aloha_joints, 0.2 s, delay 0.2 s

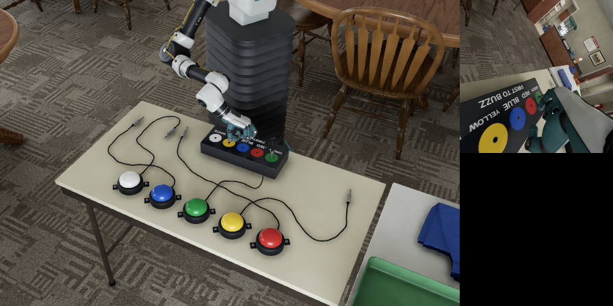R joints 1 41 104 66 -59 -57, 462 -350 95, 31 -7 -95, 55 83 11, 18, tips 17 24 106, 17 70 107, 6 44 74, -10 40 66, -21 39 60. Torso joints 387. Base. Camera 1593 -1108 1315, -62 38 -68, 53 85 0
[0.009, 0.724, 1.807, 1.150, -1.036, -0.999, 0.19, 0.017, 0.024, 0.106, 0.017, 0.070, 0.107, 0.006, 0.044, 0.074, -0.010, 0.040, 0.066, -0.021, 0.039, 0.060, 0.387, 0.000, 0.000, 0.000]

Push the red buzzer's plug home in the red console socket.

[-0.040, 0.989, 1.662, 1.536, -1.120, -0.968, 0.19, 0.017, 0.024, 0.106, 0.017, 0.070, 0.107, 0.006, 0.044, 0.074, -0.010, 0.040, 0.066, -0.021, 0.039, 0.060, 0.387, 0.000, 0.000, 0.000]
